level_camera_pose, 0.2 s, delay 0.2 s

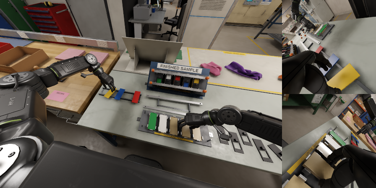R 241 513 174, -3 100 1, -98 -3 22, 35, tips 12 15 104, 20 63 105, 5 63 106, -9 36 47, -18 35 43. L -219 492 430, 0 100 0, -88 0 47, 50, tips 12 -8 105, 20 -71 106, 5 -71 105, -8 -34 55, -18 -32 50. Base. Camera 1426, 0 79 61, 100 0 0
R560628294497600501402497522035t500500500i500500500m500500500r500500500l500500500 L445623357500600500412500547050t500500500i500500500m500500500r500500500l500500500 B500500500

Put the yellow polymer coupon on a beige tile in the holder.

R560631294499600500402499522021t501516497i499492498m501491498r500499500 Li500499500
